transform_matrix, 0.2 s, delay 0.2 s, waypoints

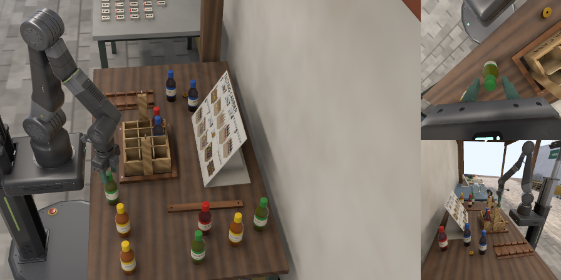R 285 -195 157, 0 0 -100, 56 83 0, 50. Base. Camera 438 -1366 1500, 13 69 -71, 99 -14 4
matrix: -0.831 0.557 0.001 0.285 0.557 0.831 -0.003 -0.195 -0.003 -0.002 -1.000 0.157; gripper: 0.050
base: 0.000 0.000 0.000

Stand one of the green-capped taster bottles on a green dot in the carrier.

matrix: -0.832 0.555 0.003 0.285 0.555 0.832 0.000 -0.195 -0.003 0.002 -1.000 0.157; gripper: 0.000
base: 0.001 0.000 -0.001
